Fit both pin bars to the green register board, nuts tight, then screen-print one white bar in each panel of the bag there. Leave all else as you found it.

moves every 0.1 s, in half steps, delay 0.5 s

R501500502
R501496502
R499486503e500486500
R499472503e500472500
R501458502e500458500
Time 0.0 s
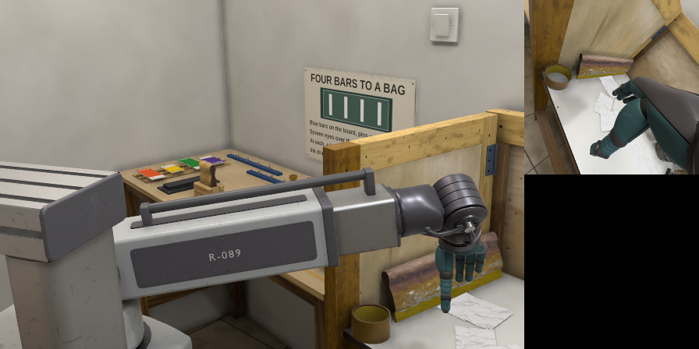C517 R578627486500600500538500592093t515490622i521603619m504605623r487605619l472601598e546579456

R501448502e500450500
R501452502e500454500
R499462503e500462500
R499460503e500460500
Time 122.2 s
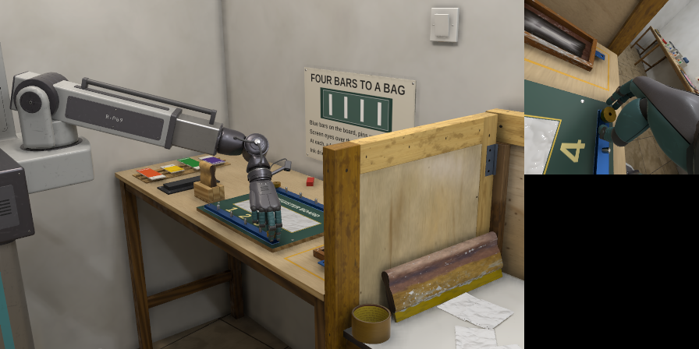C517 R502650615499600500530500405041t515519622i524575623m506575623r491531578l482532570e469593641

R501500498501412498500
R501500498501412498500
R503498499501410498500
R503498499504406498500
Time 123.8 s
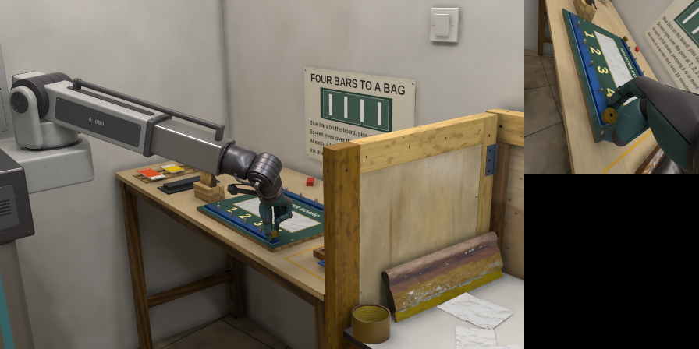C517 R502650614501600499512500599041t515520622i524575623m506575623r491531578l482532570e477593595

R503498502499434502500
R503498502499458502500
R502500501499480502500
hold
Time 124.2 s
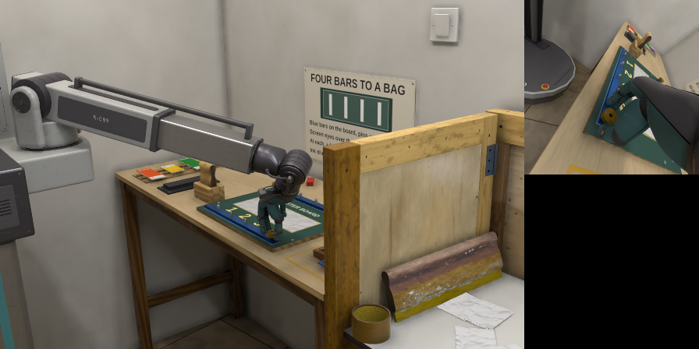C517 R501650614501600500439500579041t515520622i524575623m506575623r491531578l482532570e498594601

hold
hold
R500498500500502500500t500504500i500498500m500496500
Rt500505500i500496500m500495500
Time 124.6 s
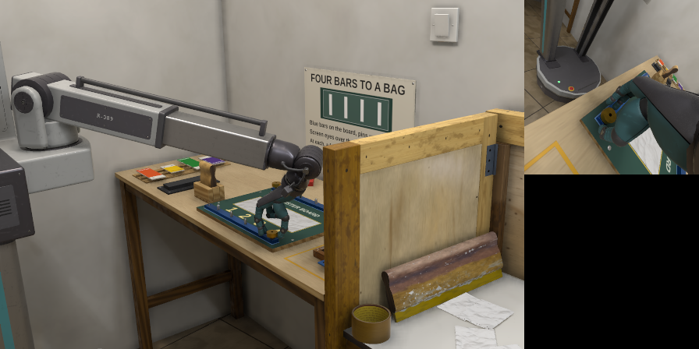C517 R502650614500600500416500554041t515520622i524575623m506575623r491531578l482532570e503594607

R500498500500502500500t500505500m500495500
Rt500504500i500496500m500495500
Rt500504500i500497500m500495500
Rt500504500i500497500m500495500
Rt500504500i500497500m500495500
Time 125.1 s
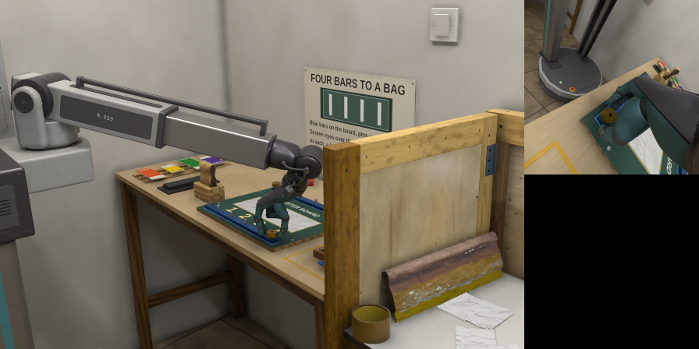C517 R502650614500600500416500554038t515521622i524574623m506573623r491531578l482532570e504594607

R502500501500502500500t500499500i500497500m500499500
R500500500500516500500i500497500
R500500500500536500500i500497500
R499502502500560500500i500497500
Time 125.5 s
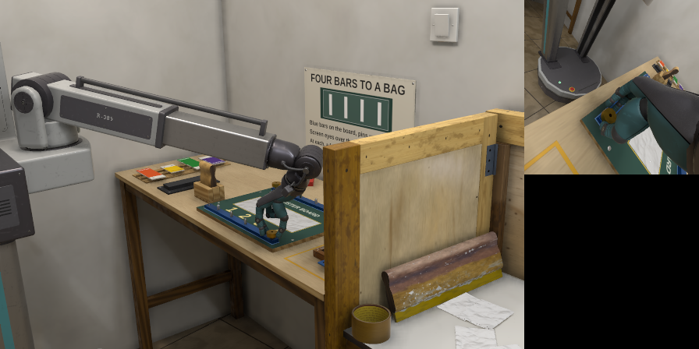C517 R502650614500600500416500555026t515526622i524569623m506566623r491531578l482532570e503594607

R499502502500578500500i500496500
R501500503500586500500
R502500501500590500500t500504499i499500500m500496499
R502500501501590498500t501513497i499496499m499491497r500499497l501500498
R502500501499588497500t502519494i498492498m499488496r500499496l502499496
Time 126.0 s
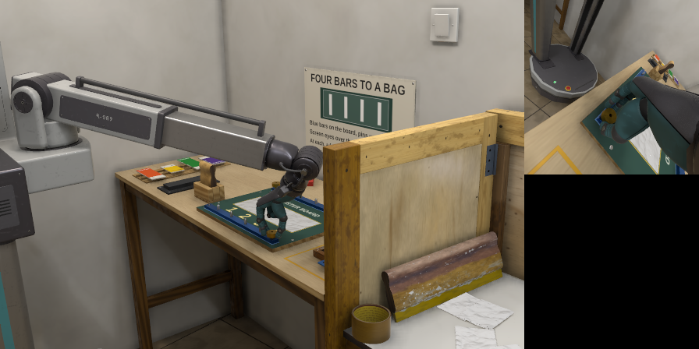C517 R502650614500600500424500565026t515526622i524566623m506567624r491531578l482532570e502594604

R502500501498588499500t502521493i498489497m499486495r500499496
R501500503500588500500r500499496l502499496
R501500503500588500500t501519493r500499496l501499496
R500500500498588499500r500499496l501499496
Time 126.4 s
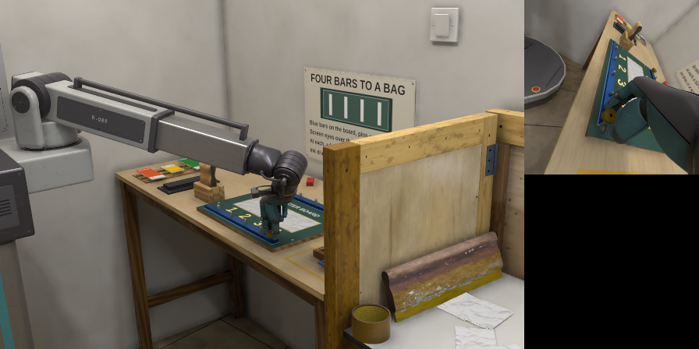C517 R501650614499600500475500597025t515526622i524564623m507568624r491531578l482532570e489594596

R500500500498588499500r500499496l501499496
R502500501498588499500r500499496l501500497
R502500501498588499500
R500500500498586499500t501518494r500499496l500500498
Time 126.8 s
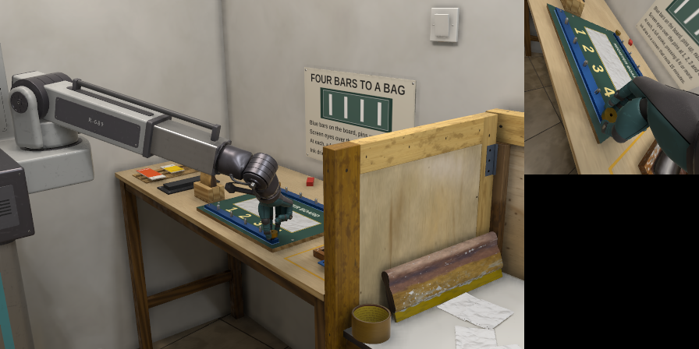C517 R501650614499600500539500592021t516529622i524563623m506566624r491530575l483531566e472593596

R500500500497586501500
R500500500496586502500t500518494r500500496l500501498
R500500500497584501500
R500500500497584501500
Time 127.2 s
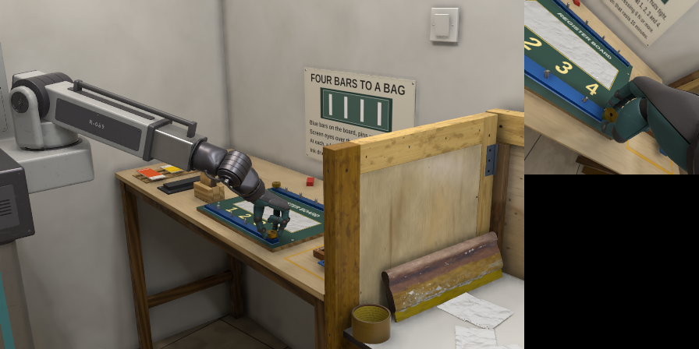C517 R502650615499600501587500549021t516529621i524564623m505567624r492529570l484530560e457593605

R500500500497586501500i498488497r500500497
R500500500496588502500
R500500500496590502500
R501500498496590502500
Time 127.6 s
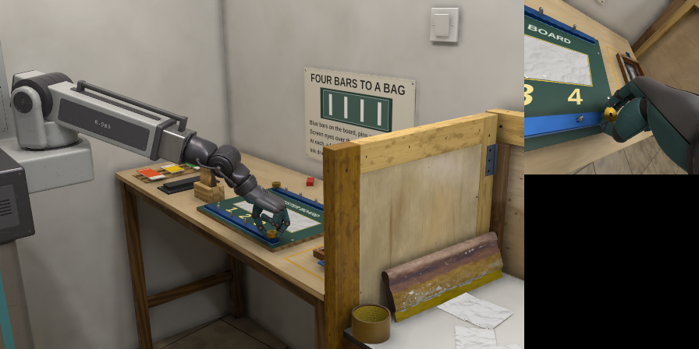C517 R502650615500600501598501480021t516529622i524564623m505567624r492528567l483530557e451592623

R499500497496590502500
R498500499499588502500
R498500499499588502500
R498500499499588502500t498518493i497489497r500501498
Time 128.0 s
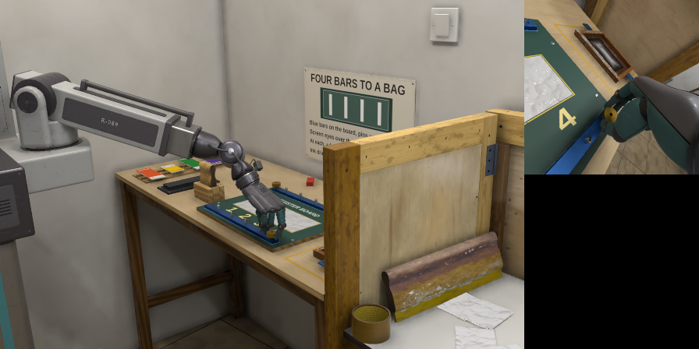C517 R502650615501600502573501432021t516529622i525564623m505567624r492528565l483531557e455592633

R500500500501588503500
R500498500501590503500
R497498501501588503500
R497500501499588502500
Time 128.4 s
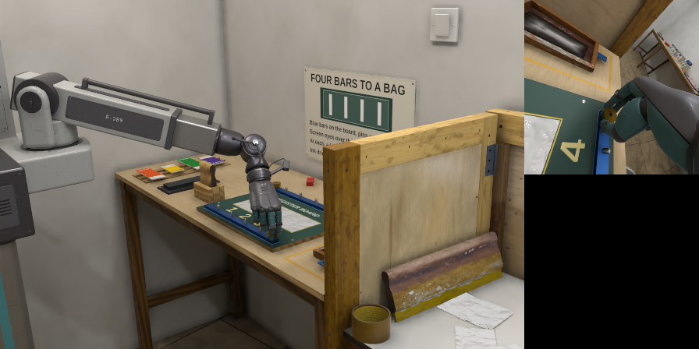C517 R502650615501600500516500401021t516529622i525564623m506566624r492528565l483531556e470593641

R499500502500588500500
R499498502502588501500
R499498502502572501500
R499500502500554500500
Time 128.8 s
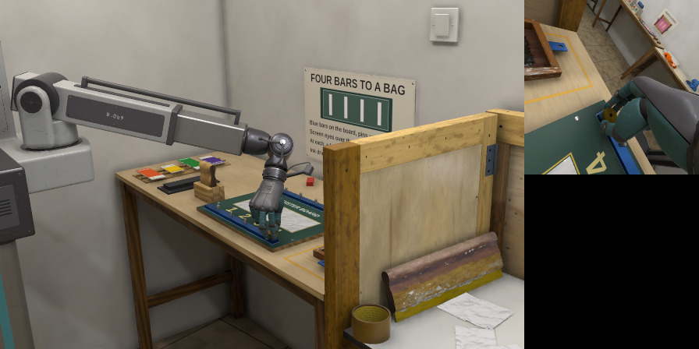C517 R502650614501600500445500416021t515528622i524563623m505566624r492529564l483531556e492594639

R498498503500532500500
R500498504t500518494i498492498m501490496
Rt500520493i498491498m501489495
hold
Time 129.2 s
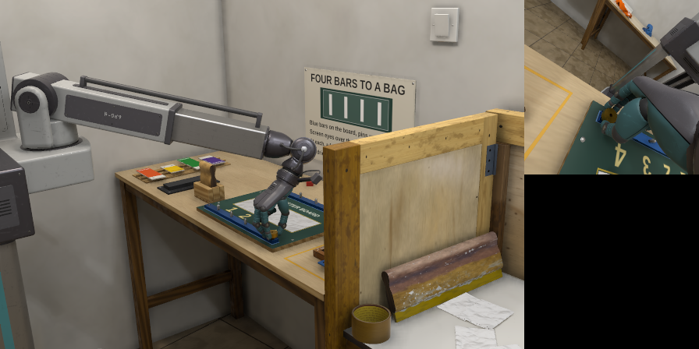C517 R502650614500600500409500459021t515528622i524563623m505565623r492529564l483531556e502594630

Rt500517494i498492498m500490496
Rt500507498i499497499m500496499r500500499
R501500503500496500500t500499500i500501500m499500500r500500501l501500500
Rm500501500r499500500l499500500
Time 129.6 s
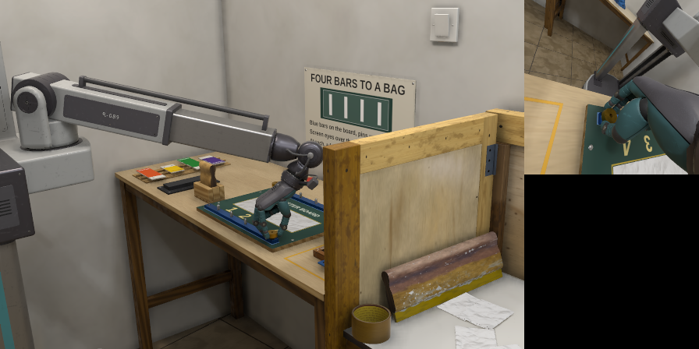C517 R502650614500600500401500484021t514528622i524563623m506565623r492529564l483531556e505594624

R501500503500496500500i500501500m500501500r500500499l499500500
R501500503500484500500t499500500m500501500r500500499l500500501
R502500501500466500500t499498500i500502500m500502500l501500500
R502500501500442500500t500494500i500507500m500507500r500500503l501500503
R501500503500420500500t500493500i499510500m500508499r499501505l500500504
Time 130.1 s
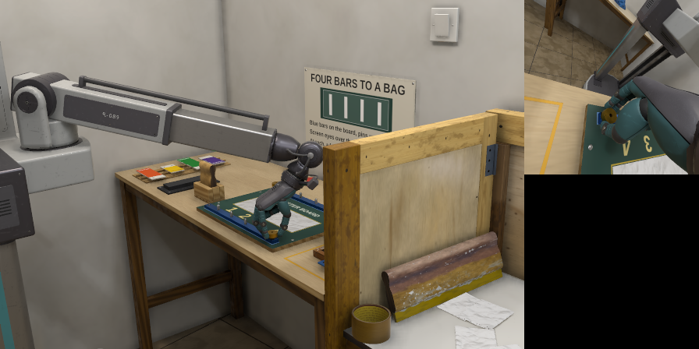C517 R502650614500600500401500484024t515526622i524564623m506567624r492529565l484531556e505594624

R501498503498408499500t501495500i500508500m500506499r499501505l500500509
R501498503498406499500t501499500i500504500l499500505
R501500503500404500500r500501503l500501508
R500500500500404500500r500501503l500501506
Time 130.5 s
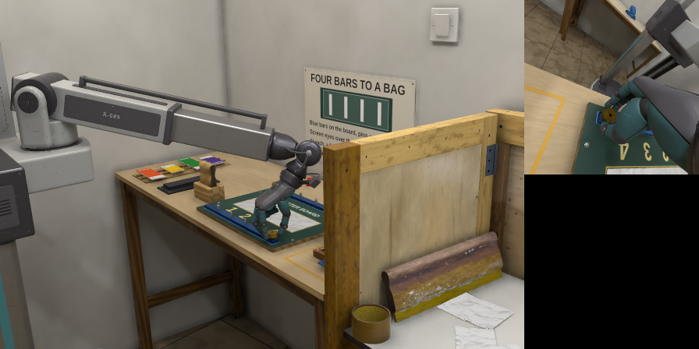C517 R502650614500600500406500467028t514525622i524566623m506569624r492529565l483531556e504594627

R499500502498406499500r500501503l500501506
R501500503499406497500r500501503
R501500503501406498500m500499500r500500502
R500500500500406500500r500500502l500501502
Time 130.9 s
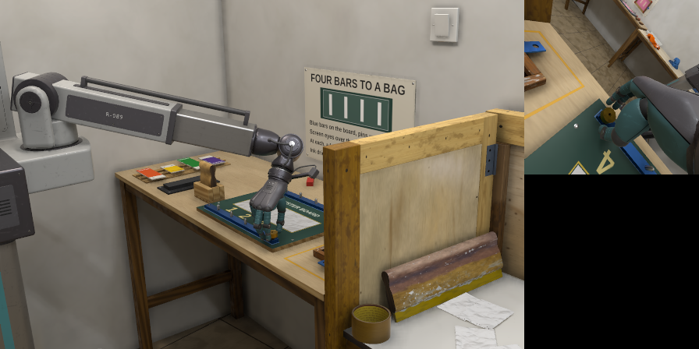C517 R502650614499600501454500411041t515520622i524575623m506576623r492530571l482531564e488594640

R500500500499406497500
R500500500499406497500
R499500502501406498500
R499500502503408499500
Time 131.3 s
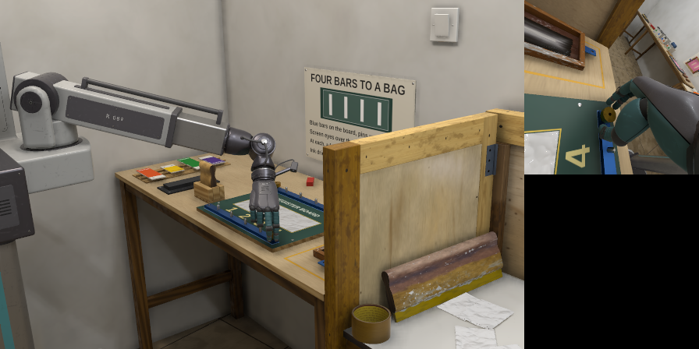C517 R502650614499600501513501401040t515520622i524575623m506576623r492531576l482532569e474593642

R500500500501410498500
R501500498501412498500
R501500498501412498500
R503498499502408497500
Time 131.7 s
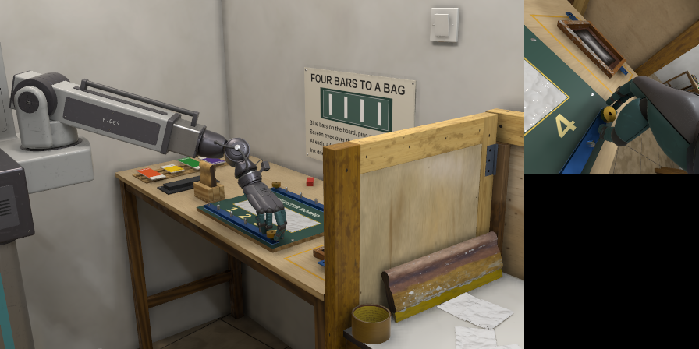C517 R501650615499600500579501438040t515520622i524575623m506575623r492531578l481532570e455592631

R503498499504406498500
R503498499503406499500
R503500499503406499500
R503500499503406499500
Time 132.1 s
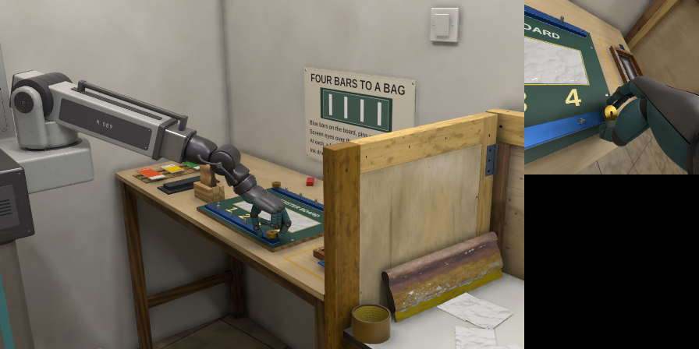C517 R501650615498600499599502490040t515520622i524575623m506575623r492531578l481532570e451592621

R503500499502404501500
R503500499502404501500
R503500499502406501500
R503498499502406501500
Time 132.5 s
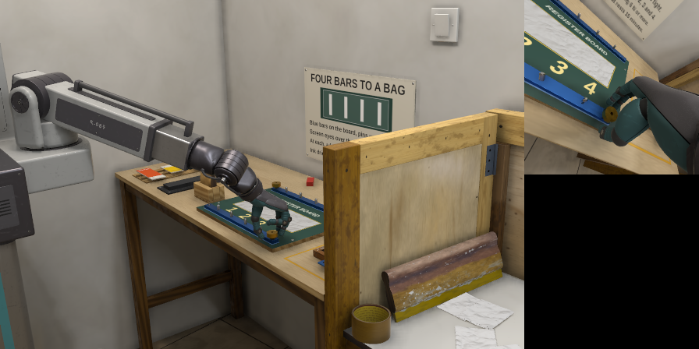C517 R501650614500600499583501555040t515520622i524575623m506575623r492531578l481532570e457593606

R503498499501406503500
R502500501501406503500
R502500501499406502500
R502500501499404502500
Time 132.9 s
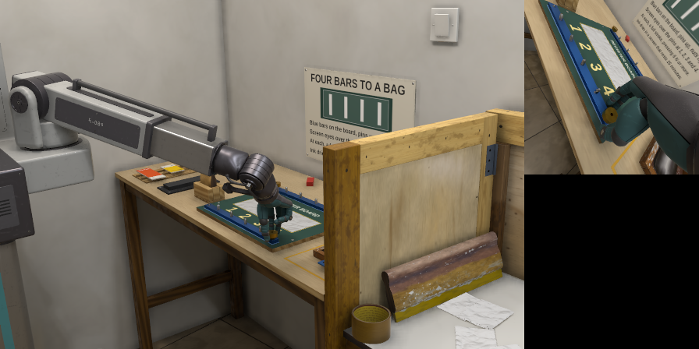C517 R501650614501600500529500596040t515520622i524575623m506575623r492531578l481532570e472594596

R504498500501416503500
R504498500501436503500
R502500501499458502500
hold
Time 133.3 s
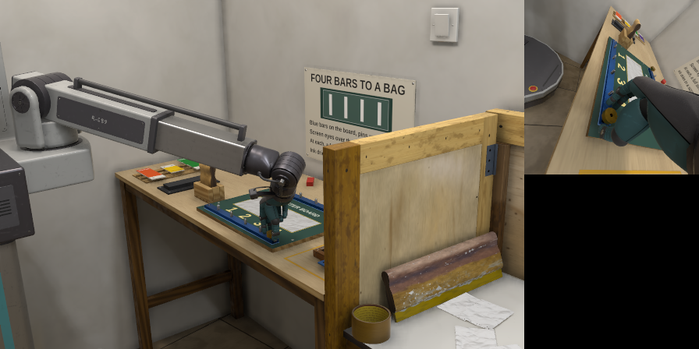C517 R501650614501600500461500592040t515520622i524575623m506575623r492531578l481532570e490594596

R501500503
R501500503500500500500
hold
R502500501
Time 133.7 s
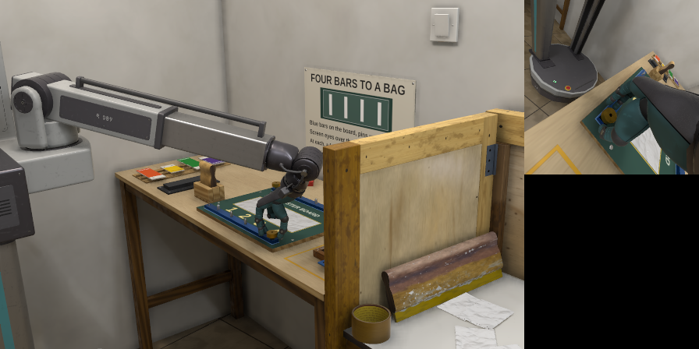C517 R502650614500600501418500558040t515520622i524575623m506575623r492531578l481532570e502594605

hold
hold
R502498501
hold
R502500501
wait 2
Rt500502500i500498500m500499500
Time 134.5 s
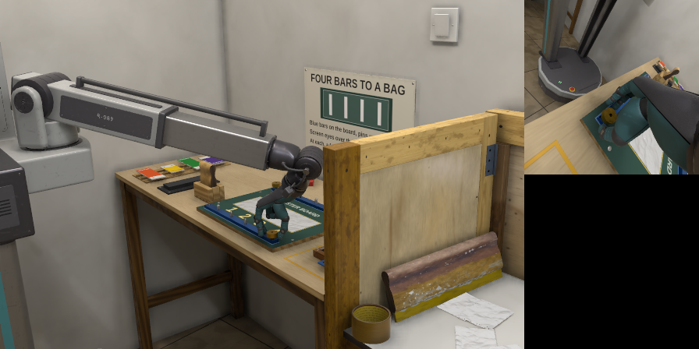C517 R502650614500600500416500554040t515520622i524575623m506575623r492531578l481532570e503594607

R499498502500502500500t500505500i500494500m500495500
hold
Rt500504500i500494500m500495500
R502500501t500504500i500494500m500495500
Rt500504500i500494500m500495500
Rt500504500i500494499m500495500
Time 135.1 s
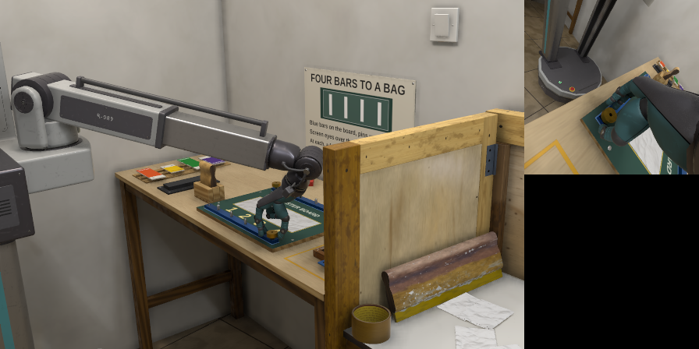C517 R502650614500600500416500555036t515522622i524573623m506573623r492531578l481532570e503594607

Rt499500500i500497500m500499500
Rt501511497i499494499m500494498r500500499l501500499
R502500501500502500500t502522491i498489497m499489495r500499496l502499496
R502500501500516500500t504530487i497485495m499485493
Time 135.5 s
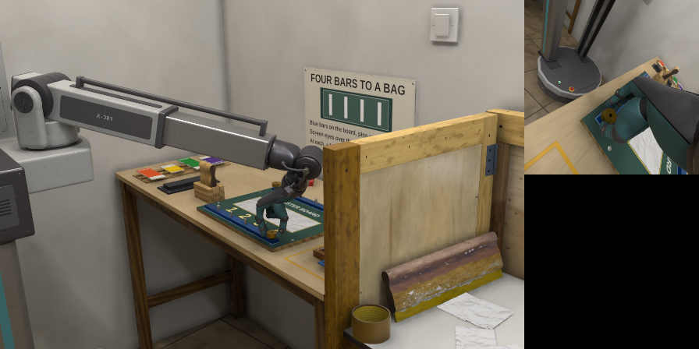C517 R502650614500600500416500555026t515526622i524566623m506568623r492531578l481532570e503594607

R501500503500532500500r500499496l502499496
R501500503500554500500i497484496m500484494r500499496l502500496
R499500502500572500500t503528488m500485494r500499496l501499496
R499500502500580500500r500499496l501499496
R502500501500582500500r500499496l500499496
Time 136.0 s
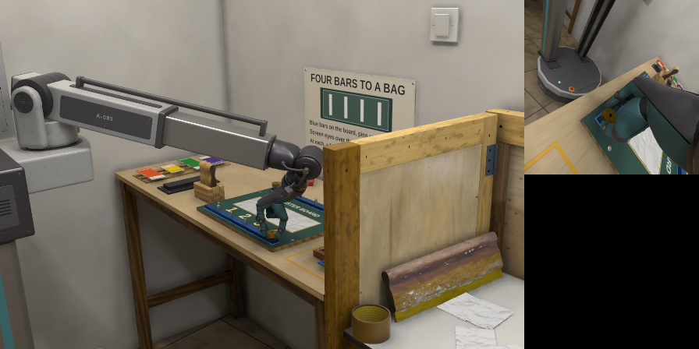C517 R502650614500600500417500555022t515528622i524564623m506566623r492531577l482532569e503594607

R502500501500582500500r500499496
R502500501498582499500r500499496l500500498
R502500501498582499500r500499496l501501498
R502500501498582499500
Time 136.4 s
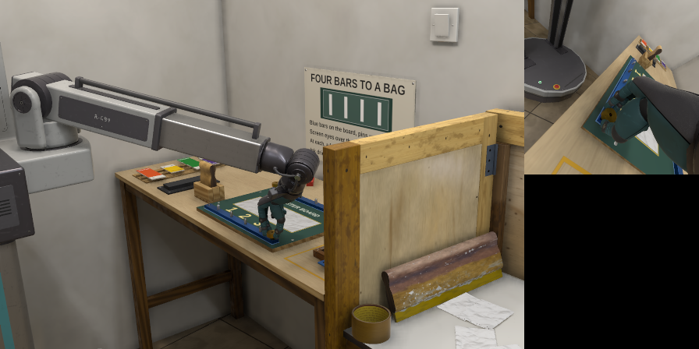C517 R502650614500600500449500586020t515529622i524563623m506566623r492530572l483531563e494594598

R502500501500580500500
R502500501498580499500r500500497l500500499
R502500501498580499500
R500500500498580499500
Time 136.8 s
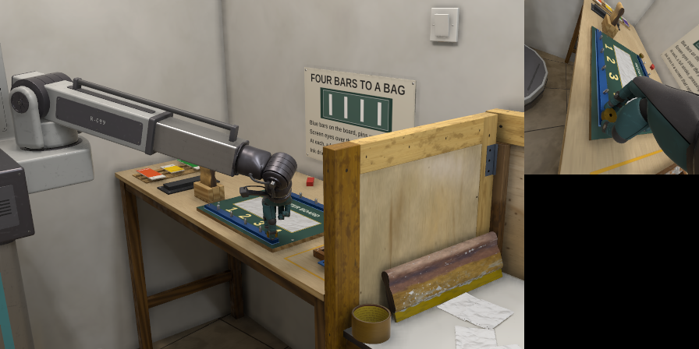C517 R502650614500600500507500600020t515529622i524563623m506566623r492528567l483530559e479594595

R500500500498582499500
R500500500498578499500
R500500500498564499500
R500500500498546499500
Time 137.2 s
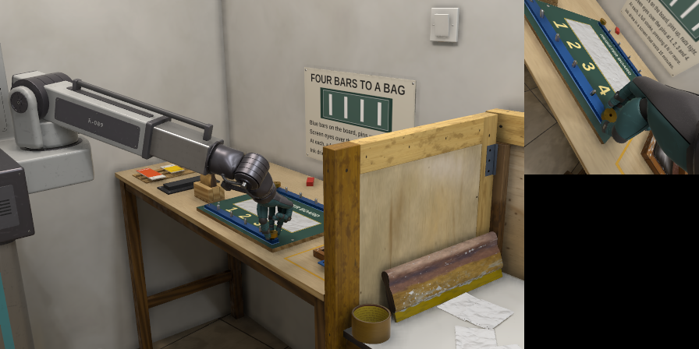C517 R502650615499600500556500583020t515529622i524562623m506566623r492528565l484531557e467593598

R500500500498526499500
hold
hold
hold
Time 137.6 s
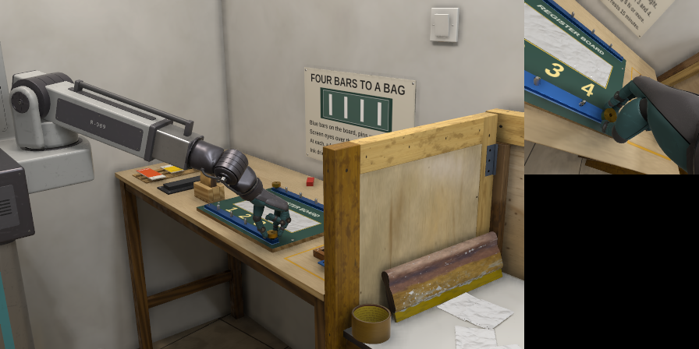C517 R502650615500600501595500532020t515529621i524563623m506566623r492528564l483531556e454592610

R501500498499520502500
R501500498499542502500
R499500497499550502500
R499500497499546502500
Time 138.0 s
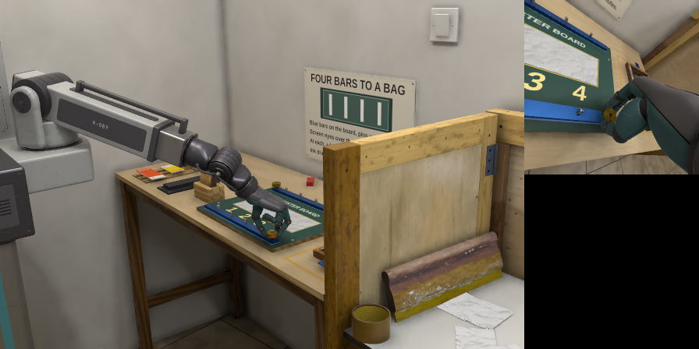C517 R502650615501600501599499515020t515529622i524563623m506566623r492528564l483531556e452592613

R501500498497530501500
hold
hold
hold
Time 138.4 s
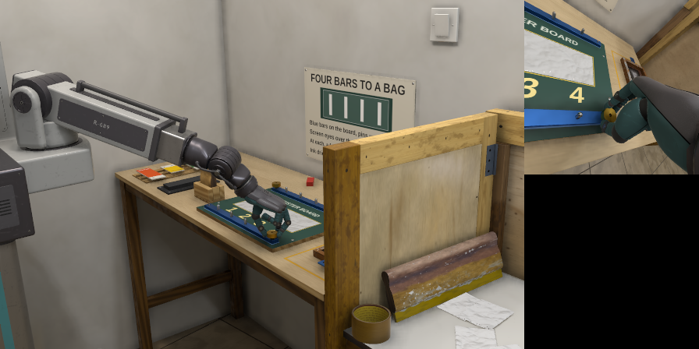C517 R502650615501600501600499496020t516529622i524563623m506565623r492528564l483531556e451592618

R499500497499520502500
R498500496499542502500
R499500497498550503500
R499500497498548503500
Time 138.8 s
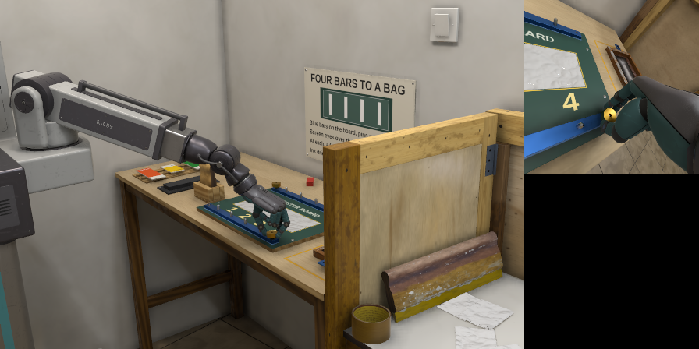C517 R502650615501600501597499478020t516529622i524562623m506565623r492528564l483531556e451592622

R498500496499532502500
hold
hold
hold
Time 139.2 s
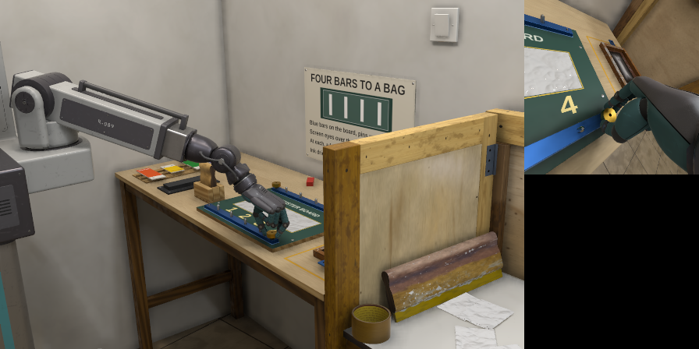C517 R502650615501600501593499463020t516529622i524563623m506565623r492528564l483531556e451592625

R497500498496518502500
R497500498496538502500
R497500498499548502500
R497500498499544502500
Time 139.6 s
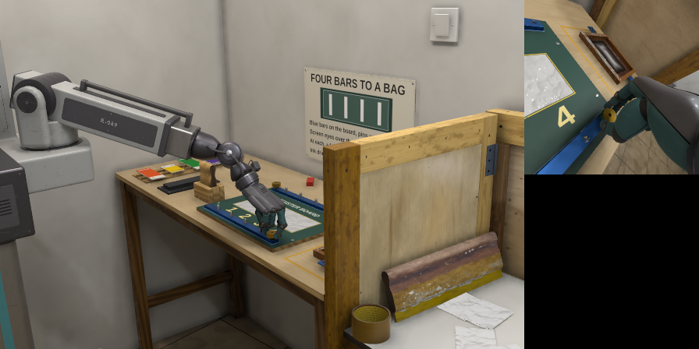C517 R502650614501600501582500443020t516529622i524562623m506565622r492528564l483531556e454592629

R497500498499528502500
Rt501529487r499501498
R497500498498502503500
hold
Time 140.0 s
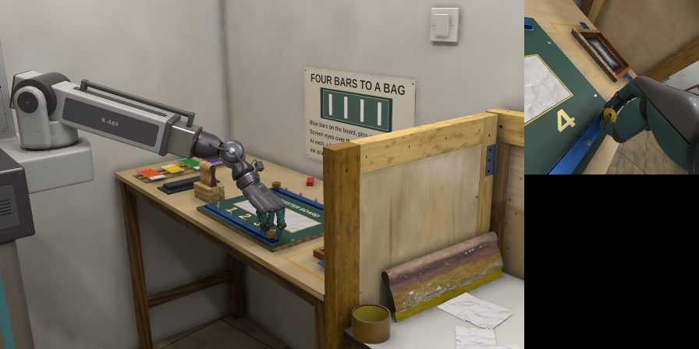C517 R502650614501600500574500433020t517529622i524563623m506565622r492528564l483531556e455592632

hold
R497500498499530502500
R497500498499554502500
R497498498498540503500
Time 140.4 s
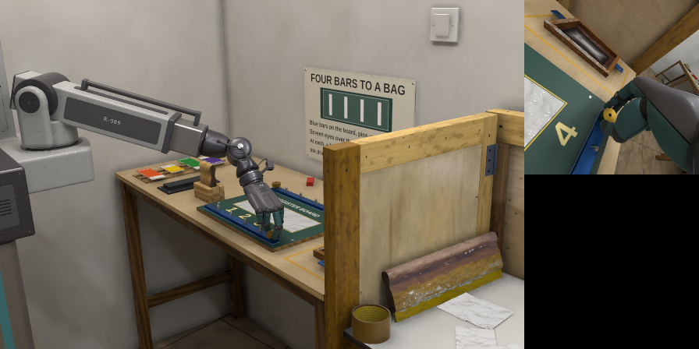C517 R502650614501600501558500419020t516529622i524562623m506565622r492528564l483531556e459592636

R497498498498516503500
hold
hold
R496500500499530502500
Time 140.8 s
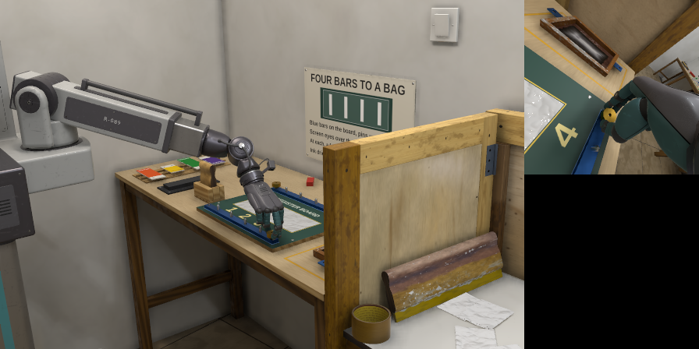C517 R502650614501600501551500414020t516529622i524562623m506565622r492529564l483531556e461593637

R496500500499554502500
R496498500498542503500
R496498500
hold
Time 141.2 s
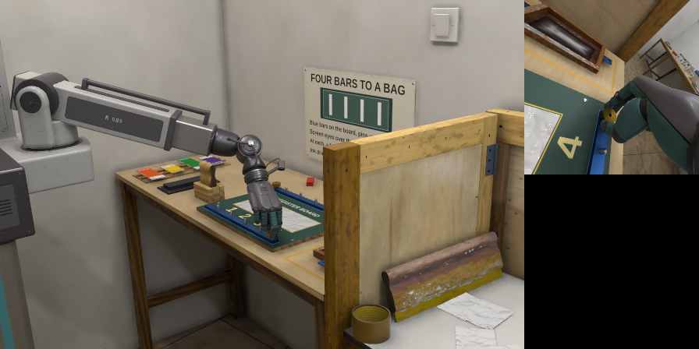C517 R502650614501600500535500406020t516529622i524562623m506565622r492529564l483531556e465593639

hold
R494498498501530503500
R496498500501554503500
R496498500499542502500
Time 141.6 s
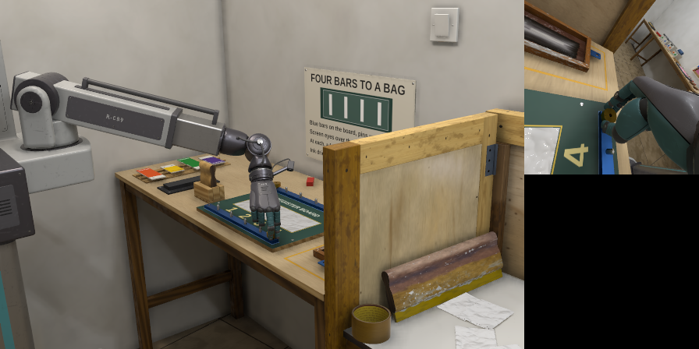C517 R502650614501600500511500401020t513529622i525562623m506565623r492529564l483531556e471593641

Rt507529488
R493498500500504504500
Rt510529488
hold
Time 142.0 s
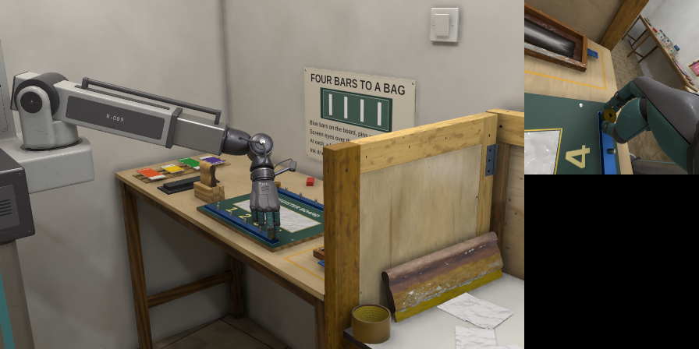C517 R503650614501600500496500400020t512528621i525561623m506565623r492529564l483531556e477593642

R493498500499506502500
R496498500499530502500
R496498500501552503500
R496498500501542503500t510530487
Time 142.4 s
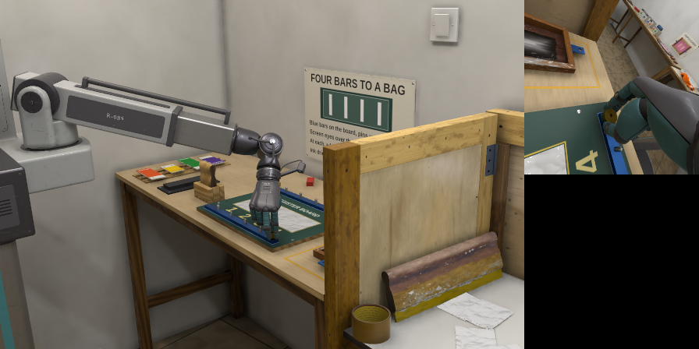C517 R503650614501600500484500401020t511528621i525561623m506566623r492529564l483531556e479593642

hold
Rt514530487
hold
Rt511524491i497490497m499489495r500500499
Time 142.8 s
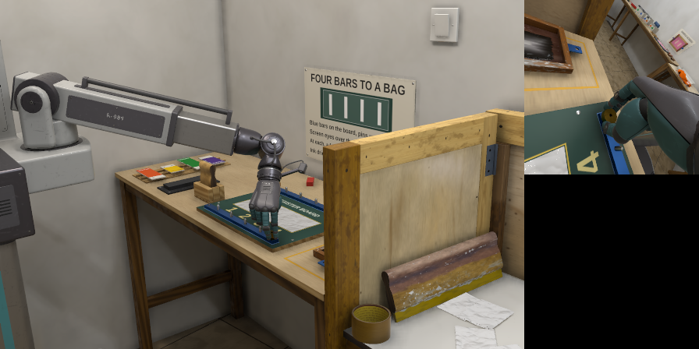C517 R503650614501600500476500403020t512528621i525561623m506565623r492529564l483531556e481593642

Rt504508498i499497499m500496499r500500499
R496496502t499500500i500499500m500501500r499500500
Rt499500500i500499500r499500500
Rt499500500i500499500m500502500r500500499
Rt500500499i499500500r500500499
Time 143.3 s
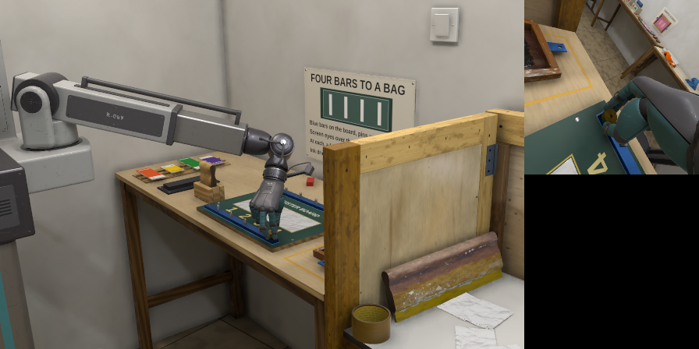C517 R503650614501600500459501409020t510528622i525561623m506565623r492529564l483531556e486594641

Rt500498499i499502500m500503500
Rt502495499i500510500m500507500r500500503l500500503
Rt504493500i500512499m500510500r500501506l500500508
Ri499512499m500509500l500500507
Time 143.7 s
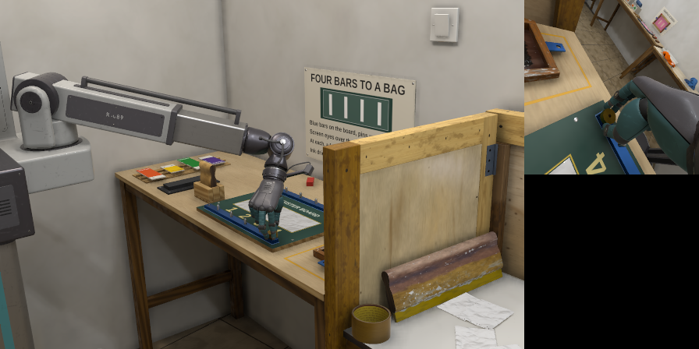C517 R502650614500600500458500409025t509525622i525563623m507567623r492528564l483531556e486593641

Rt503497501i499506499m500504500r499502509l500501509
R502496501500494500500t502500501i499502500
R503478502500462500500m500498500r499502506
R510460506500430500500l500501502
R534464517500426500500t501500500l500501502
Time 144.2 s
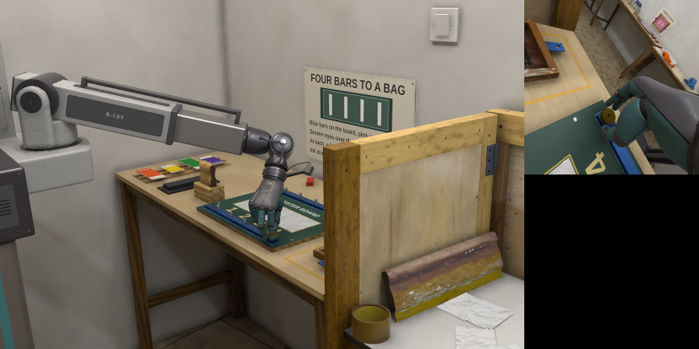C517 R502650614500600500458500409041t513519621i524574623m507576623r492529570l483530562e486593641

R560478529500438500500l500501502
R582490536498446499500l500501502
R590498541498450499500
R594500543501450498500l500500502
